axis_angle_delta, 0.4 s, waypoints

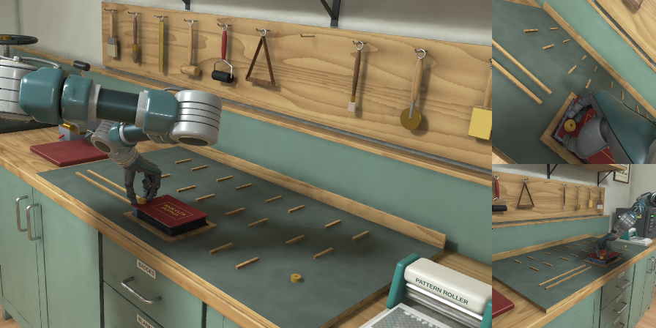R 433 -241 72, 1 -1 -100, 92 -38 2, 30, tips 15 25 124, 24 70 126, 7 69 125, -10 41 64, -22 40 58. Base. Camera -762 -842 612, 92 24 -31, 28 -96 6

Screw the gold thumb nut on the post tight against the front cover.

position: 0.0 -0.2 -0.1; rotation: 0.01 0.00 1.00 41.2; gripper: 3.0; thumb: 0.0 0.1 0.0; index: 0.0 0.0 0.0; middle: 0.0 0.0 0.0; ring: 0.0 -0.1 0.1; little: 0.0 0.0 0.1
base: 0.0 0.0 0.0
